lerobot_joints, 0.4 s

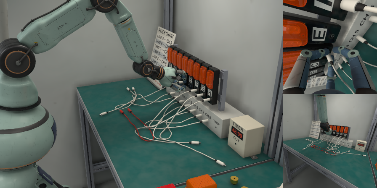R joints -7 48 101 -4 -38 -161, 690 94 134, 86 14 -48, -50 24 -83, 14, tips 0 -10 142, 15 9 146, -13 13 146. Torso joints 280. Base. Camera 23 -1136 681, 32 86 -40, 94 -35 -2
{"j1.pos": -6.5, "j2.pos": 47.7, "j3.pos": 101.3, "j4.pos": -3.5, "j5.pos": -37.6, "j6.pos": -160.7, "grip.pos": 10, "thumb_x.pos": 0.0, "thumb_y.pos": -9.8, "thumb_z.pos": 141.6, "index_x.pos": 14.6, "index_y.pos": 8.8, "index_z.pos": 145.9, "middle_x.pos": -13.4, "middle_y.pos": 12.8, "middle_z.pos": 146.2, "t1.pos": 279.7, "forward.pos": 0.0, "left.pos": 0.0, "turn_left.pos": 0.0}

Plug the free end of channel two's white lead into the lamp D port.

{"j1.pos": -7.0, "j2.pos": 47.5, "j3.pos": 101.6, "j4.pos": -3.4, "j5.pos": -38.2, "j6.pos": -160.9, "grip.pos": 24, "thumb_x.pos": 0.0, "thumb_y.pos": -33.7, "thumb_z.pos": 150.0, "index_x.pos": 17.7, "index_y.pos": 10.4, "index_z.pos": 146.6, "middle_x.pos": -19.0, "middle_y.pos": 10.1, "middle_z.pos": 146.4, "t1.pos": 279.9, "forward.pos": 0.0, "left.pos": 0.0, "turn_left.pos": 0.0}
